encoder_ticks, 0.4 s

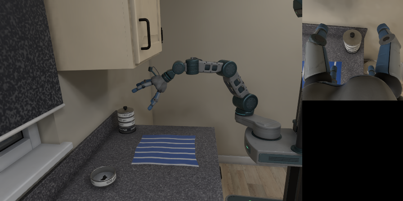R joints 51 -80 26 65 24 37 135, 758 76 221, 79 8 -61, -36 -75 -55, 160, tips 0 -94 157, 94 0 157, 0 93 158, -93 0 157. Torso joints 533. Base. Camera 415 1273 572, 23 -93 -29, -97 -23 -6
2623,1138,2345,2784,2317,2471,3582,160,0,-94,157,94,0,157,0,93,158,-93,0,157,533,0,0,2048

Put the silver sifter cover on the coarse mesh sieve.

done
